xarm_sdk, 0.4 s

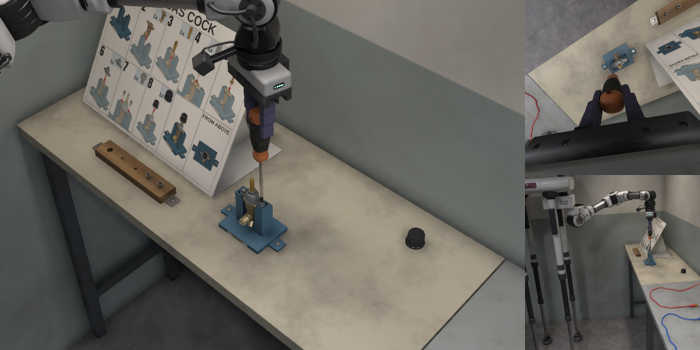R 760 -116 263, -1 -2 -100, 26 96 -2, 31. Base. Camera 106 -751 1025, 52 50 -69, 69 -72 -1
arm.set_servo_cartesian([760.3, -116.3, 262.9, -178.9, -0.1, 164.8])
arm.set_gripper_position(240)
base.move(0.0, 0.0, 0.0)

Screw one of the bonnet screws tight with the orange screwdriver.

arm.set_servo_cartesian([760.0, -115.7, 262.9, -179.0, -0.2, 220.1])
arm.set_gripper_position(0)
